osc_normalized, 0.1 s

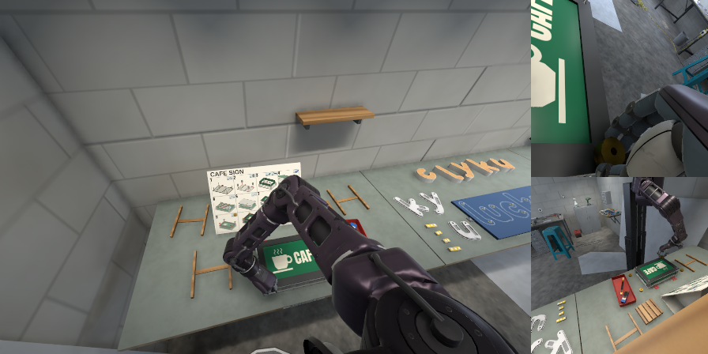R 327 -151 896, 0 0 -100, -81 -59 0, 19, tips 13 23 104, 21 55 105, 5 54 105, -8 34 52, -17 33 47. Base. Head -28 42. Camera 125 -41 1605, 66 -35 -67, -47 -89 0

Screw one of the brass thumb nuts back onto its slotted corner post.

[0.000, 0.000, 0.000, 0.000, 0.001, -0.263, 0.90, 0.000, 0.000, 0.000, 0.000, 0.000, 0.000, 0.000, 0.000, 0.000, 0.000, 0.000, 0.000, -0.002, -0.005, -0.007, 0.000, 0.000, 0.000, 0.000, 0.000]
